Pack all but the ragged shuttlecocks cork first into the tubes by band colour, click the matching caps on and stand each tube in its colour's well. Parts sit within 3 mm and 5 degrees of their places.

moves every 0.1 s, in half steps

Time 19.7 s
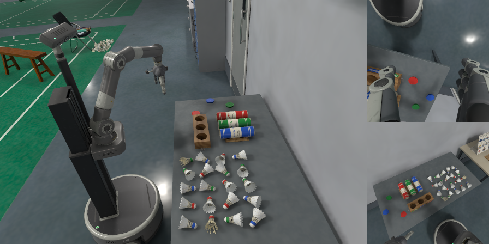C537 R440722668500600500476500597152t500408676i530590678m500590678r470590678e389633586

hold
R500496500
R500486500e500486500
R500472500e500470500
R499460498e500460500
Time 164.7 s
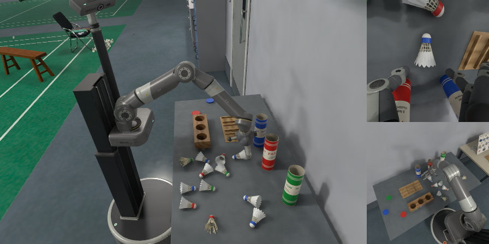C537 R572769526514597522496479598086t500444676i530623658m500553678r470624657e491637537

R497560499502504499500m500489500
R499544498500504500500t500511500m500488500
R498522501t500511500m500488500
Rt500512500m500488500
Rt500512499m500489499
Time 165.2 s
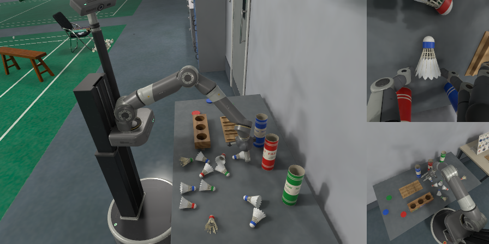C537 R572777525514597522498478598059t500458677i530623658m500540679r470624657e494643536

Rt500502499i500501499m500495499r500499501
Rt500502499i500497503m500493498r500496504
Ri500494505r500494505
Ri500494505r500492506
Rt500504499i500495504r500492506
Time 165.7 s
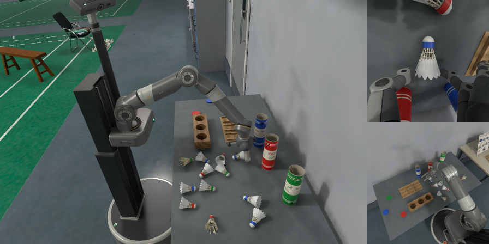C537 R572776525514597522498478598059t500457676i530618663m500539678r470617663e494643536

Ri500495504r500492506
hold
R498496501r500493505
R495468504499502496500r500494504
R489438512496504489500
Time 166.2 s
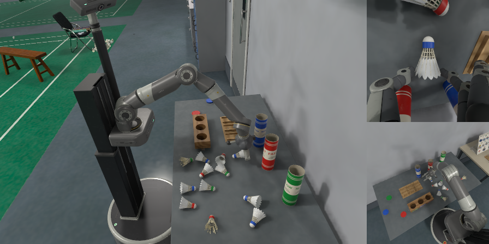C537 R571772526517596521498479598059t500457676i530614666m500539678r470607670e493640537

R473428533493510479500e446408527
R463436551488514472500e431398533
R465434559485516469500
R477432557488516470500
R488440544489512474500
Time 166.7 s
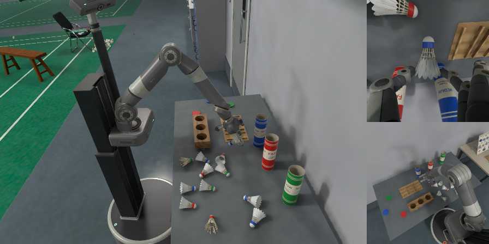C537 R564753539544590507507488599059t500457676i530613666m500539678r470606671e475615544

R495450534490510478500
R498454530492510482500
R504444535490512478500
R509430544488514472500e470474481
R518422545487514469500e469476526
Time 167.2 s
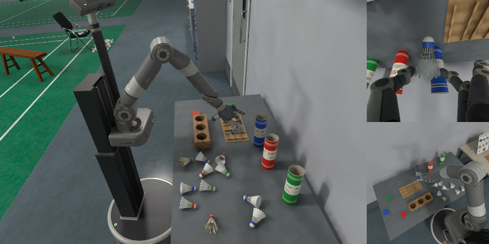C537 R565736549563577493517496598059t500457676i530613666m500539678r470606671e465605535

R521422548486514467500e473484545
R528424543488516466500e480492547
R532424537486516467500e489498546
R539426533486516467500
R545428531486516467500
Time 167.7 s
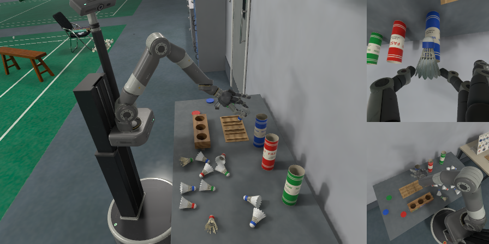C537 R574715559581553474530500595059t500457676i530613666m500539678r470606671e461603547

R553434524486516467500
R561438517486516467500
R573456502486516467500
R579476485486516467500
R568502476488514470500
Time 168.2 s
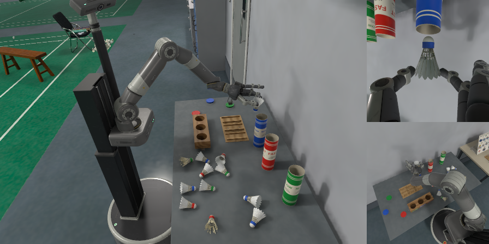C537 R593702560587523457545499589059t500457676i530613666m500539678r470606671e469613559

R545524478489512474500
R524524485492508482500
R511516494495502491500
R502506495
R501502496
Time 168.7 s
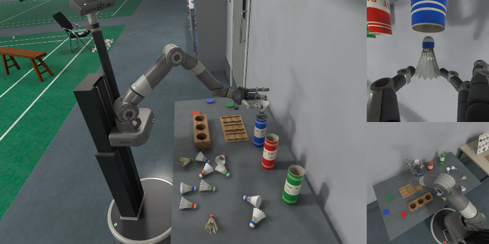C537 R598705557587512452549498587059t500457676i530613666m500539678r470606671e476624565

hold
hold
R499528498499500496500
R499556498498502494500
R502572499
R500568500
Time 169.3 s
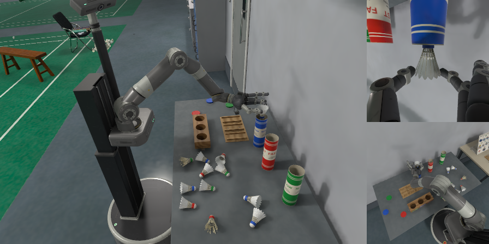C537 R598715557587509451550498587059t500457676i530613666m500539678r470606671e480632569

R497556499
R500540500
R500524500
R499512498
hold
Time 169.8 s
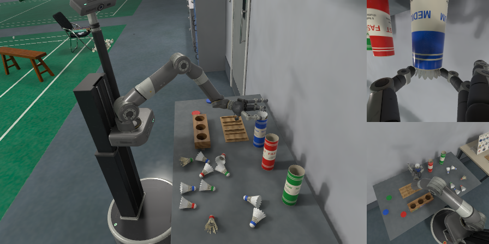C537 R598725557587509451550498587059t500457676i530613666m500539678r470606671e483639571

R500502500
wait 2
Rt500503499m500495499r500499500
Rt500501500m500498500r500499500
Rt500499500m500501500r500501500
R499498498t500498500m500502500r500501500
Rt500496500m500503500
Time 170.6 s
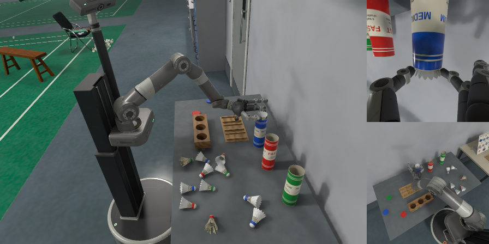C537 R598725557587509451550498587062t500455676i530613666m500540678r470607671e483639571

Rt500495500m500504500
Rt500488500i500505496m500513500r500509494
Rt500488500i500507494m500515500r500513491
Ri500507494r500514490
Ri500507494r500510492
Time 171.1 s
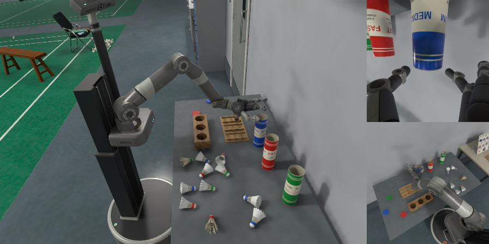C537 R598725557587509451550498587089t500443676i530620661m500555679r470620662e483639571

Ri500505495r500506495
Ri500504497r500503497
Rr500503497
hold
Rr500504496
R500498500
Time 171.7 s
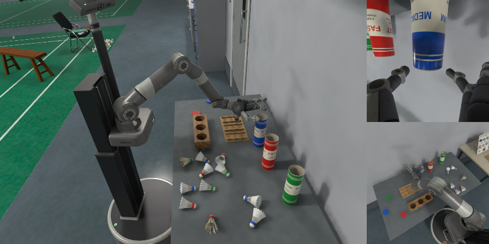C537 R598725557587509451550498587091t500442676i530625657m500556678r470622660e483639571

R498492501
R488474502508508499500
R474456498517516500500
R450460479523520500500
R430476457528524501500
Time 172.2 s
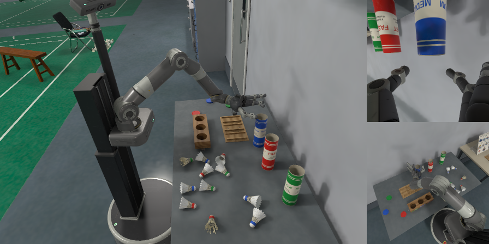C537 R591718555582515444558489581092t500442676i530625657m500557678r470622659e479630568

R428494434528526501500
R439504422528526501500
R448514412528526501500
R455516408528526501500
R459518408528524501500e497474436
